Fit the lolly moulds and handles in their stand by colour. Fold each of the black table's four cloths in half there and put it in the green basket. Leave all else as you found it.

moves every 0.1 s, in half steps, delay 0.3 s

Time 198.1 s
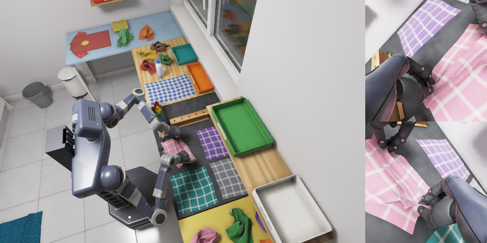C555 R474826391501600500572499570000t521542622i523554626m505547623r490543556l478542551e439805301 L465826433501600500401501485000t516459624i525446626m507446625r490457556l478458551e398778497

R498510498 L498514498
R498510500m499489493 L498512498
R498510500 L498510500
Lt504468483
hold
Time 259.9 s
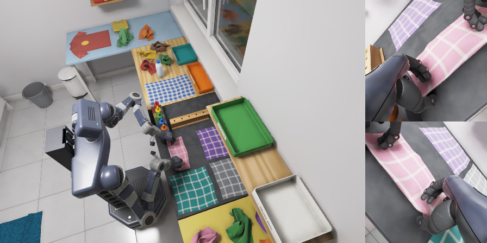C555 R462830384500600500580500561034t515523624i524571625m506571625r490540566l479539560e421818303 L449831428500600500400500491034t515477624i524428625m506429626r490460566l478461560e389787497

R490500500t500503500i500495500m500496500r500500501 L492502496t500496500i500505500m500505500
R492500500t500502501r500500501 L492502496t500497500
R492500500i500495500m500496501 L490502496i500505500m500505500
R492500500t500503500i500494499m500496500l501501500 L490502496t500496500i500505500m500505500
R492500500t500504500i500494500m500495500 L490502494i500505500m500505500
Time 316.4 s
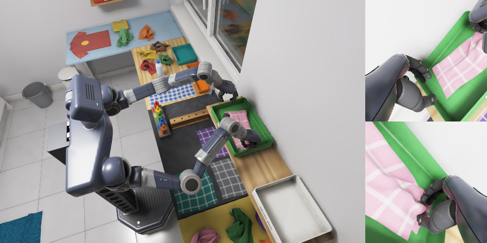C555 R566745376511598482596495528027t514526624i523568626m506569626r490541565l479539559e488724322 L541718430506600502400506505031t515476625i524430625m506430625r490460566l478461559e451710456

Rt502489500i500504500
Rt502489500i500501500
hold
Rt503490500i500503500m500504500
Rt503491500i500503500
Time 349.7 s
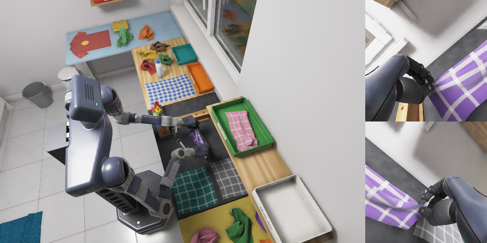C555 R513810397539591512584459535000t517543623i524557626m502553624r490543556l478542551e449774306 L498810446542590513412544483000t519453621i525440626m506449623r489457556l478458551e377779452

R467520490500502502500 L467520488e477490513
R467518490 L467518490500500502500e481486527
R467516490498500502500 L468516492e483484531
R467514490498500502500 L468514492498500504500e485482531
R467514490 L467514490e487482531
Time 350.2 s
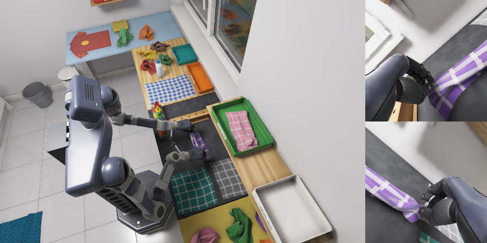C555 R505816395538592512585460535000t517544623i524557626m502553624r490543556l478542551e440777303 L490816443542590513412544483000t519453621i525440626m506449623r489457556l478458551e369779450

R469514489498500502500 L467514490e489482531
R471514489498500504500 L469512489500500502500e493482530
R473512489 L474510491498500504500e497482528
R484506493500500502500 L484506495e499488518
hold
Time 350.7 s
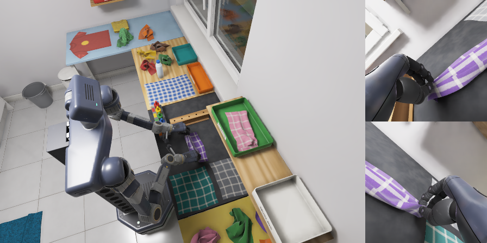C555 R497820392537592511585462535000t517543623i524557626m502553624r490543556l478542551e436778301 L481821441540591513411542483000t519453621i525440626m506449623r489457556l478458551e365774458

hold
hold
hold
R494500496498496502500 L494500496498498502500
R490500493496494504500 L490500494496496506500e509494514
R488500491496494504500 L488500493496494508500e515492519
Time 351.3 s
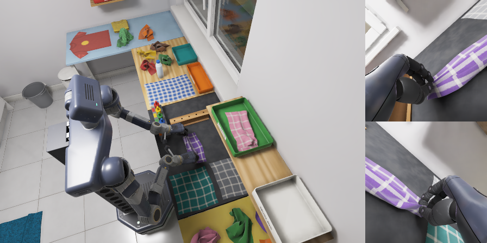C555 R494822391535593511586463535000t517543623i524557626m502553624r490543556l478542551e436777299 L479822440539591512410540483000t519453621i525440626m506449623r489457556l478458551e364771462

R488502491496492504500 L488498493496494508500e515494517
R488502493496492506500 L488498493496494508500e508498510
R488500493494494506500 L488500493496494508500e506500502
R486502491494494506500 L486502491494494508500e504500498
R484502491496492506500 L484502491494494508500e502500500
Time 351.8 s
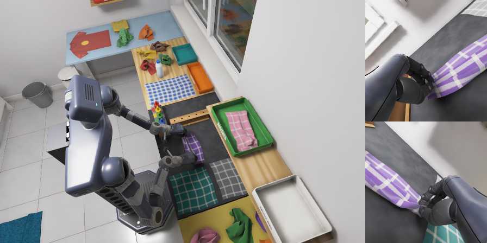C555 R491822390531594510585467542000t517543623i524557626m502553624r490543556l478542551e438776296 L476822439533594510409534478000t519453621i525440626m506449623r489457556l478458551e366770465

R481504489496494506500 L479504489496494508500e504496506
R477508489496496508500 L477506489496496508500e505492514
R475510489496498508500 L475508489498498506500e505490516
R477508489498498506500 L475510489498498506500e505490516
R477508489498498506500 L476508491498498506500e501492512
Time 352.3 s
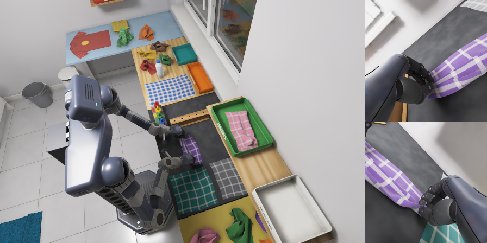C555 R486824387524597507584476548000t517543623i524557626m502552623r490543556l478542551e441773292 L471823436524597508408525471000t519453621i525440626m506449623r489457556l478458551e368769466

R477508489498500506500 L475508489496500508500e496496506
R478510491496500506500 L476508491496500508500e496498502
R480508491496498506500 L480508491498500506500e496498502
R486504495 L488504495e500498502
hold
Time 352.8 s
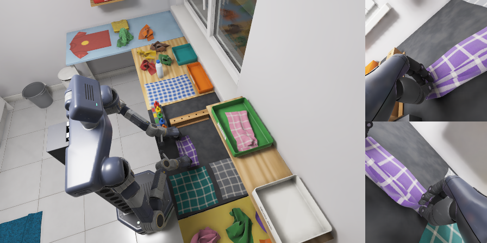C555 R481826385519598506585481549000t517543623i524557626m502552623r490543556l478542551e441772290 L465826433518598506407519470000t519453621i525441626m506449623r489457556l478458551e368767469

hold
L498500500
hold
R498500498500500502500t501520491i498487495m503493496r500499502l500499501 L496500498500500502500t499485493i497516494m500505497r500501502l500501501
R496500496498500506500t499503498i499496498m503500499r500499504l501499503 L494500496498500506500t497501500i498507497m500497500r501502506l501502506
R494500496498500508500t498488501i500505499m503510501r500496507l501497506 L494498496498500506500t496515503i499497499m501488502r501503507l501502505
R494500496498500506500t497490502i499502500m501507502r500498508l501498507 L494498498498498506500t495514504i498499499m501491503r500501507l501501507
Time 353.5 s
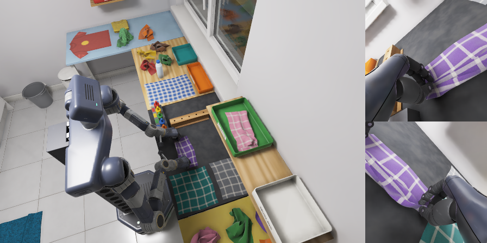C555 R478827384516599505585483550000t517543623i524557626m503552623r490543556l478542551e441771289 L463827433516599505406517470000t519453621i525441626m506449623r489457556l478458551e367767469

R494500496498500508500t497481502i500512500m501515502 L494498498496500508500t495523503i499491499m501483503
R494498496496500510500t499492501i500505500m501506501 L494498496496500510500t498509501i500496500m500494501r500499503l500500502
R496498496496500510500t500490500i500510500m500509500l500500501 L494498496497500512500t500510500i500491500m500491500r500500502l500500501
R496498498496500510500t500499500i500502500m500501500 L496498496497502512500t501501500i500497501m500499500
R496496498497498512500t500493500i500508500m500507500 L496496496497502512500t501507500i500492500m500493500
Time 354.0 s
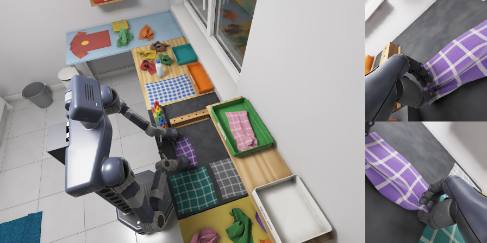C555 R477827383510599504586490550014t515532624i524561625m506562625r490540565l479539558e442771289 L461827432510599503406511469014t515468624i523438625m507438625r490460564l479461558e368767470

R496496498497498512500t500498500i500502500m500502500 L496496496497500512500t500502500i500497500m500498500
R496498496497498512500t500492500i500508500m500509500 L496498496496500510500t500509500i500492500m500492500
R494498496497500512500t500497500i500502500m500502500 L494498496496502510500t500503500i500498500m500498500
R496498496496500510500t500492500i500508500m500508500 L494498498497502512500t500508500i500492500m500492500
R496498498496498510500 L496498498496500510500i500495500
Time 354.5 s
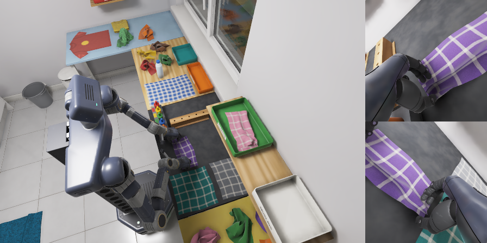C555 R476827382499600500586501551034t515522625i524572625m506572625r490540566l479539559e444770290 L460826431499600500405499469034t515478624i523428625m507428626r490460566l479461559e372767470

L498498498
hold
hold
hold
R500498502502502496500t500503500i500499500m500499500 L502498498502502498500t500496500i500501500m500501500
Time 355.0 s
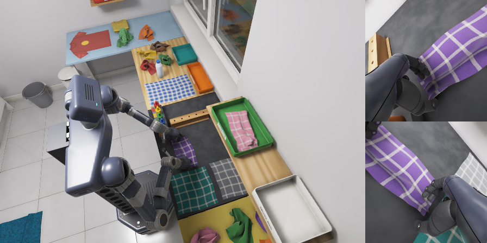C555 R475827382490599497585510552051t515514625i524580625m506580625r490540566l479539559e446770291 L459826431490599497405490470051t515486624i523420625m507420626r490460566l479461559e374767470

R504498506502502494500t501508499i500497500m500497499r500500499l500500499 L506498498502502494500t501492499i500503500m500504499r500500499l500500499
R504498508502502494500t500505500m500496500r500500501l500500501 L508498498502502492500t500494500i500505500m500506500r500499500l501500500
R504498508502502492500t500509500i500491500m500491500 L508498500502502492500t500492500i500509500m500509500r500499500
R504498508502504492500t500508500i500488500m500489500r500500501l500500501 L508498500502504492500t499500500i500501500m499500500r500500501l500500501
R504500506504504492500t500503500i500498500m500499500l500500499 L506500500502504494500t500495499i500503499m500502499r500500499l500500499
R504502504502502494500t500508498i500497499m500497499r500500497l501500498 L506504500502502494500t500497500i500506500m500505500r500501500l500501500
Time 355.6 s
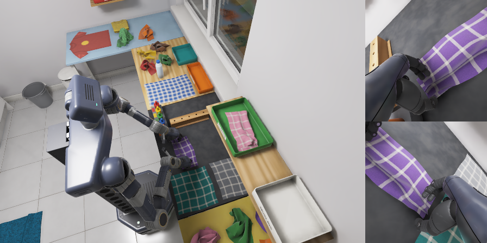C555 R476826383493600498586507551044t515519624i524578625m506578625r490540565l479539559e445771292 L460826430494600498404493471042t515480624i523423626m507423625r490460566l479461559e374767470

R504506504502500496500t500503500i500495500m500495500r500500499l501500500 L504506498502500494500t500493500i500508500m500511500l501500500
R502510502i500496500m500495500 L502510498t500498500i500504500m500506500l500500501
R500512498500500498500t500501501i500496501m500496501r500500501l500500501 L500512498t500497500i500505500m500505500
R498510500t499500500i500499500m500499500r500500501 L498512500t500497500
R498510500t500506498i499496499m500496499r500500499l500500499 L498512500
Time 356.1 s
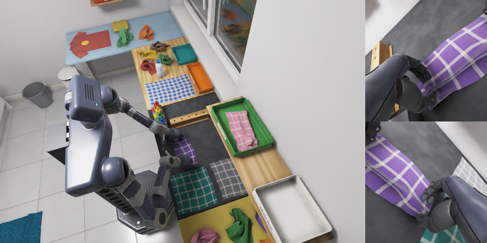C555 R478827385499600500587501549024t515529624i524567625m506568625r490540565l479539559e444772293 L463827431500600500404500473025t515473624i524433625m506433625r490460566l479461559e373768470

Rt500501499i500498499m500498499r500500501l500501500 Lm500502500
R498502498t501506499i500496499m500497499r500500499l500500499 Lt500493499i500504499m500504499r500499498l500500498
Rt501509498i500495499m500496499r500500497l500500497 Lt500500501i501500500m500501500r500499500l501500500
Rt501511497i499494499m500495498r500500497l501500497 Lt500497500i500503500m500503500
Rt501509497m500495498r500500497 Li500501500m500501500r500500501
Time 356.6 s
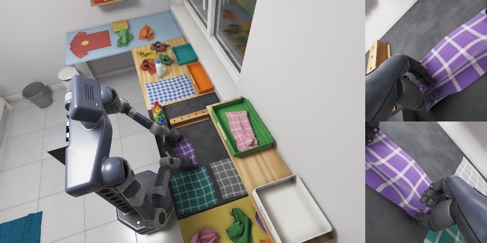C555 R478830385500600500587500549017t515532623i523563625m506564625r490540565l479539559e443772294 L463830431500600500404500473019t515470624i524437625m506436625r490460566l479461560e373768470

Ri499497499r500500497l501501498 Lt501493498i499504499m500504499r500500498l500500498
Rt500503500l500500498 Lt500498500i500501500m500501500r500501500l499500500
Ri500498500m499498500r500500497l500500498 Lt500495498i500502499m500502499r500500499l500500499
Rr500500497l500500498 Lt499499501i500503501m500503501r500500501l500500501
Rt500503499i500496499m500497500l500501498 Lt500498500i500501500m500502500
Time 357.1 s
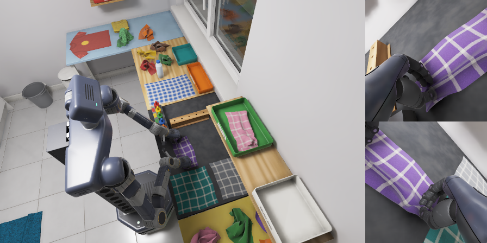C555 R478830385500600500587500549001t516542620i523557624m506558623r490540561l479540555e443773294 L463830431500600500404500473009t516464623i523441625m506441625r490459565l479461559e373768470

Rt500504499m500497500r500501498l500501498 Lt500502502m500501501
Ri500496499 Lt500499500i500502500m500502500
Rt500505499m500497499r500501499l500501499 Lt501493498i499504499m500504498r500500498l500500498
Ri499495499m500496498r499501499l500501499 Lt500495500i500504500m500505500r500500501l501500500
Rt500506498 Li500504500m500504500r500500501
Rr499501499 Lm500504501l500500501
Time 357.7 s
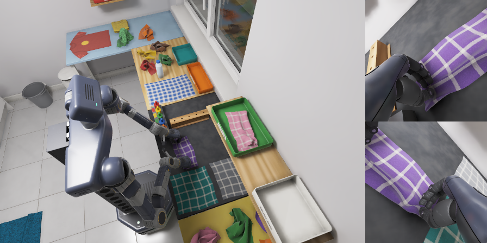C555 R478830385500600500587500549000t516542622i523557624m506557624r490541558l479541552e443772294 L463830431500600500404500473004t515463624i524443625m506444625r490460566l479461559e373768470

Rt500507498m500496499r500501499 Lt500494500i500506500m500506500
Ri499494498 Lt500493499i500506499m500506499
Rr500501499 Lt499495499i500508498m500506499
Rm499495498 Lt500491497i498506498m499505497
Rt500508497 Lt500485495i497507498m499508496r500500497l500499498
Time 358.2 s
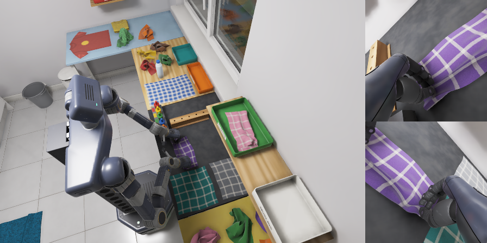C555 R478830385500600500587500549000t516542622i523557625m506556624r490542556l478542551e443772294 L463830431500600500404500473000t516462626i524446627m507448627r490460566l479461560e373768470

Lt501479493i496509497m498510495l501500497
Lt502479493m498510495r500500497l501499497
Lr500500497l501499498
Lr500500497l501500498
Lr500500497l500500498
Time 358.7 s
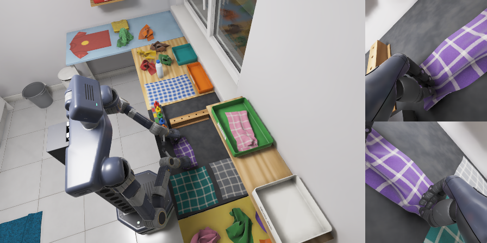C555 R478830385500600500587500549000t516542622i523557625m506556624r490543556l478542551e443772294 L463830431500600500404500473000t515462626i524448626m507449627r490460564l479461558e373768470

R498496498 L496498500r500500497l500500498
R496492498502500498500 L494490498502502498500l500500498
R494486496502500496500 L490484498r500499497l500499498
R494484496500498496500 L490482496502502496500l500499498
R492486496500498496500 L488482497502502496500
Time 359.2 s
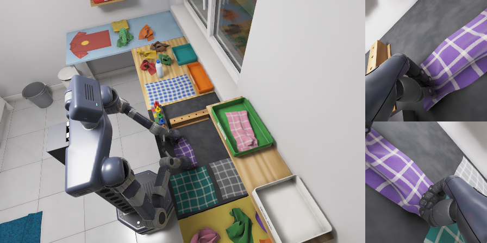C555 R478830385500600500587500549000t516542622i523557625m506556624r490543556l478542551e443772294 L463830431500600500404500473000t514462626i524449626m505449627r491460560l479460554e373768470

R488490495502498496500 L484486495502502496500r499499499l500499499
R486492495 L480490495l500499499
R486496495502500496500 L478494495502500496500r499499499
R486498495 L476498493r500499499
R486500495500500498500 L476502493500500496500
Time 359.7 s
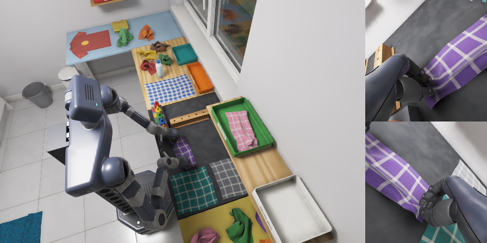C555 R476827384504600501586496550000t516542622i523557625m506556624r490543556l478542551e443772291 L460825430503600501403504475000t514462626i524448626m505449627r490459557l479459552e371766472

R486504495500500498500 L478504495r500499499e497486514
R488506495502500496500 L480508495502500498500e505486518
R490508494 L480512493e519482523
R492508494500500498500 L480516495e554464545
R492508496 L488512499500500498500e573458550
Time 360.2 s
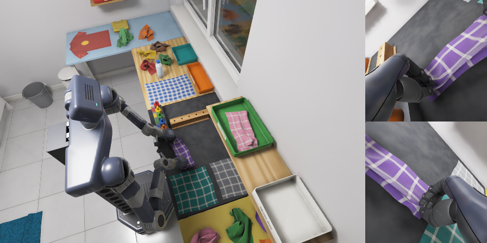C555 R472826383506600502586494550000t516542622i523557625m506556624r490543556l478542551e442771290 L454825428507600502403507475000t514462626i524448626m505450627r490458556l478458551e367763474

Le547474528
hold
hold
hold
R496498498500500502500t500507497 L494498498500500502500t502480493m501509495r500500501
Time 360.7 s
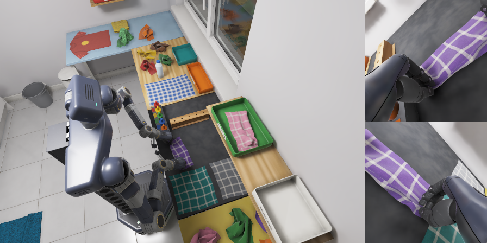C555 R471828383508600502586492550000t516542622i523557625m506556624r490543556l478542551e442771289 L451828428508600502403509475000t514462626i524448626m505450627r490457556l478458551e378756482

R494498496498500504500t500502499i500497499m500499499r500499503l500500501 L492498498500500504500t502486495i499505497m501505496r500501503l500501501
R494498494498500504500t499494501i501502500m501503500r500499504l501498506 L492500498498502506500t501499498i500495499m501494498r500502508l500501504
R494500494498500504500t499490502i501506501m501507501r500498508l501498505 L492500498498502506500t500497499i500498500m499497499r500502505l501502508
R494500494498500506500t499487502i501509501m501509501l500499503 L490498496498500506500t500506498i499490498m500489499r500501503l501502507
R492498496498500506500t499492501i500506501m500505501r500500504l500500502 L490498496t500503499i500494499m500495500r500500502
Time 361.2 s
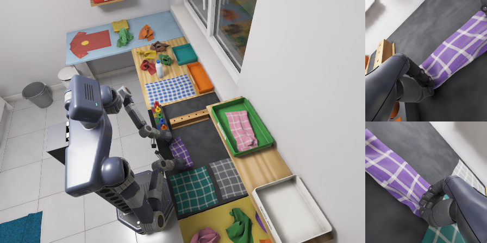C555 R470828382506600502586494550000t516541622i523556625m506556624r490542556l478542551e442771289 L450828427507600502403507475000t515462626i524448626m507449626r490458557l478458551e379755483

R492498496498500504500t500493500i500506500m500506500r500500502 L492498496498500504500t500511499i500487499m500489500r500499503
R490498496498500504500t500497500i500503500m500503500r500500502 L492498496498500506500t500504500i500496500m500497500r500500502
R490498496498500506500t500496500i500504500m500504500l500500502 L490498496498500506500t500508500i500493500m500493500r500500502
R490498494500500506500t500497500i500503500m500503500 L490498496498500504500
R490498493500500504500 L492498496498500504500t500505500i500496500m500495500
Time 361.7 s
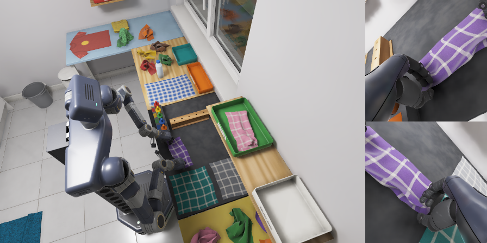C555 R468828381502600500586498550021t515529624i524565626m507564625r490541564l478540557e442770288 L448828427502600501403502475012t515466624i524439625m506439625r490459564l479461559e379754483

R490496494498500504500t500498500m500502500 L492496496498500504500t500504501i500497501m500496501
R490494494498500504500i500501500 L492494496500500504500
R492490494498500504500l501499501 L494490498500500504500m500499500
R496486496 L496486498
R498482500500500498500 L500482500500500498500
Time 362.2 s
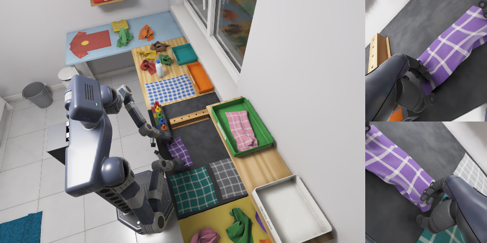C555 R466828380497600499586503550029t515525624i524569625m507569625r490540566l478540559e442770288 L446828426497600499403497475028t515475624i524431625m506431625r490459565l479461559e380754484

R500480500 L502480502
R500482500 L502480500
R500490498 L500488498
R498496498
hold
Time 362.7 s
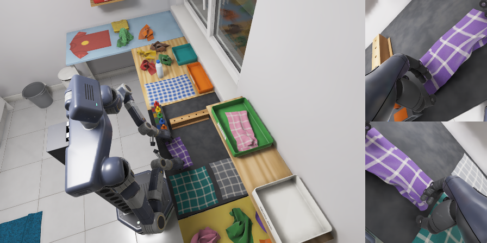C555 R465824379496600499586504550031t515524624i524570626m507570625r490540566l479539560e443769287 L445824426496600499403496475031t514476625i524430626m506430625r490459565l479461559e379752485

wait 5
L500500500
hold
hold
hold
L508502502500500504500
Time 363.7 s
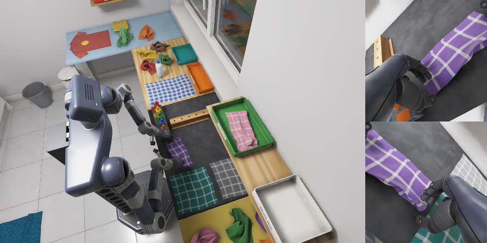C555 R465823379496600499586504550031t515524624i524570626m507570625r490540566l479539560e443769287 L446822426496600499403496475031t514476625i524430626m506430625r490459565l479461559e380752485

L518504505498500508500
L522506507497500512500
L524506507497500512500
L524506507497500512500
L524504507495500512500
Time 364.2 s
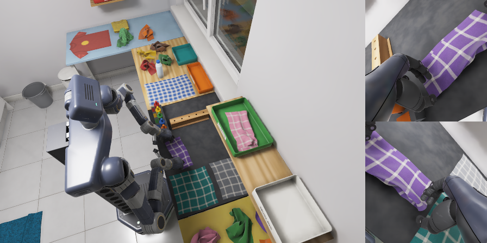C555 R465823379496600499586504550031t515524624i524570626m507570625r490540566l479539560e443769287 L448823427492600498403492475031t514476625i524430626m506430625r490459565l479461559e382752485

L524506507497500512500
L522508507497500512500
L516510505496500508500
L508514504e514498499
L502516500500500500500
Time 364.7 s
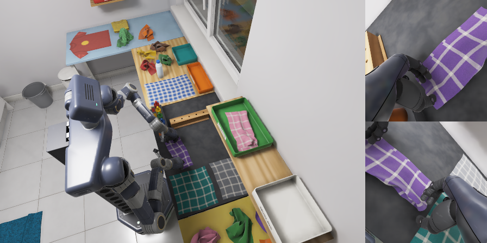C555 R465823379496600499586504550031t515524624i524570626m507570625r490540566l479539560e443769287 L455825429478597494406478476031t514476625i524430626m506430625r490459565l479461559e391751485

L500514500
L502512500
L504510502
L508504504
L510502506t501500499
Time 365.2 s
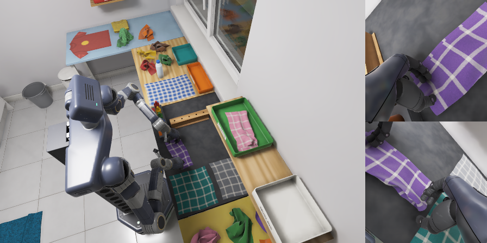C555 R465823379496600499586504550031t515524624i524570626m507570625r490540566l479539560e443769287 L457829430477597493406476476031t514476625i524430626m506430625r490459565l479461559e393752485

L512502507i501497500m500498501
L512502509i501496500
L512500509i501495500m500497501
L512498507i500495501
L506488504i500496501m500496502
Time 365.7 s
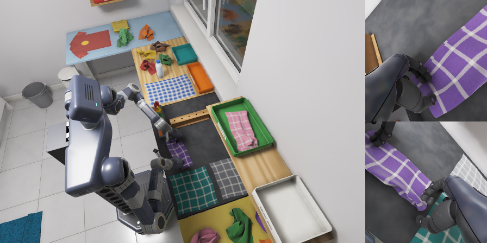C555 R465823379496600499586504550031t515524624i524570626m507570625r490540566l479539560e443769287 L460830431477597493406476476029t515476624i524433625m506432624r490459565l479461559e395752484

L500478502
R498498500 L496472500i500499500m500499500
R500498502502500498500t500501500i500499500 L490472496502500498500i500501500m500502499
R500500504m500499500 L480482491504500492500t500496499i499504499m500505498
R500502506m499500500 L469492487503500486500t500498501i500504500m500503500
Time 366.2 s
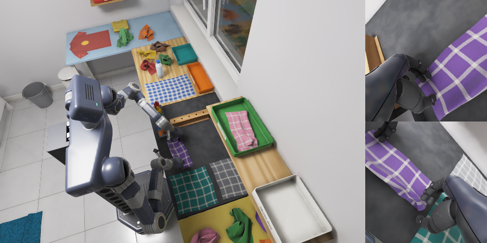C555 R465823379496600499586504550031t515524624i524570626m507570625r490540566l479539560e443769287 L462827432477597493406476476033t515476624i524428626m506428626r490459565l479461559e395751485

R502500508500500498500m500499500 L465496484503500484500t500498500i500502500m500501500e464508500
R502500508i500499500 L463496484505500484500t500494499i500503499m500503499r500500498l500500498
R504500506502500498500t501505499i500497499m500498499r500500499l500500499 L463498484505500486500t499500500i500501500m500501500r500500501l500500501
R504500506502500496500t500501500i500499500m500499500r500499500l500501500 L465498484505500486500t500496499i500503499m500503499r500501500l500500499
R502502506t500504500i500498500m500499500r500500499l500500499 L469498485505500486500t500501501i500501501m500500501r500500502l500500501
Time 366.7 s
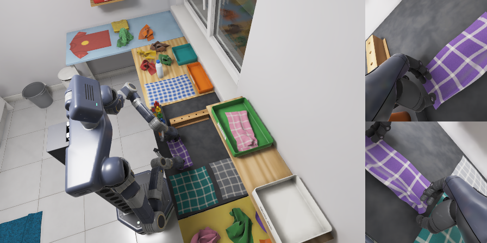C555 R466823381498600499586502550029t515525624i524569625m506569625r490540566l479539560e443770289 L456823430487599496404487476027t515474624i524431625m506432625r490459565l479461559e389751486

R500502506t500507498i499496499m500497499r500500498l500501498 L475498487503500488500t500499500i500501500m500501500r500500501
Rt500499500i500501500m500500501r500500501l501500500 L486500493t500494499i500502500m500503499r500499498l501500499
Rm500500501r500500501l500500501 L494500498t500501500i500501500m500500501r499500500l501500500
Lt500502501m500499501r500500501
Ri500501500 Li500499500r500500501l500500501
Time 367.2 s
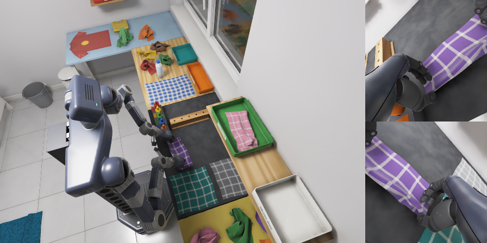C555 R467823383499600500586501550020t515531623i523565625m506567624r490540564l479539558e442771290 L448823426500600500403500475022t515471624i524434625m506434625r490460566l478461559e380754484

Rm500499499 Lm500500499
R498506500502496496500t500504500i500498500m500497499r500500499l501500499 L500506500m500501500
R498512500502494494500t500502500m500498500r500500501l501500500 L502512502t500498500m500501500
R500518500502492494500t500503500i500499500m500498500r500501500 L504518502t500499500i500501500
R498520500502492494500t500499500i500499500m500500501r500500501 L504520502
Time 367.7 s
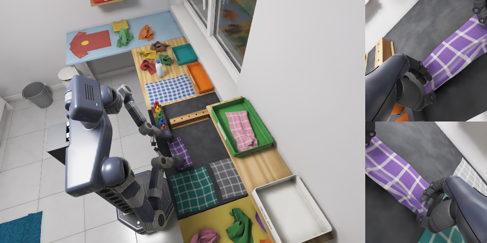C555 R467824383500600500586499551025t515527624i524568625m506567625r490540566l478539559e442771290 L448824427500600500403500475023t515472625i524434625m506435625r490459566l479461560e380754484

R498518500502494496500t500504499i500498499m500498499r500500499 L502518500
R498516500t500499500i500499500m500501500r500499500 L500514498
R498514500m500501500 L498514498
R498512500t500501501i500498501m500498501 L498512500t500497500i500503501m500503500
R500506500t500500501i500501500m500499500 L500506500t500496499i500501500m500502499
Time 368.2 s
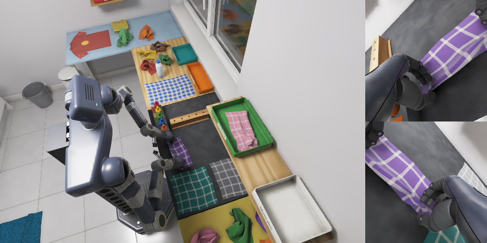C555 R467828384504600502583495556019t515530624i524565625m506565625r490540566l479539560e443770289 L449828427500600500403500475021t515471625i524435625m506435625r490459566l479461560e380755483

R502500500t500506499i500498499m500497499r500501498l500500499 L504502500t501491498i500503499m500504498r500500498l500500498
R504498500t500505500i500495500m500495500r500501500l500499500 L504500500t500498500i500503500m500502500r500501500l501500500
R504498500i500497500l500500501 L504500500t500497500i500503500m500502500l501500500
R504498500t500503501i500497501l500500501 L504498500t499501501i500501500m500501501r500500501l500500501
Rt500504500i500495500m500495500 L504498500t500497500i500505500m500504500
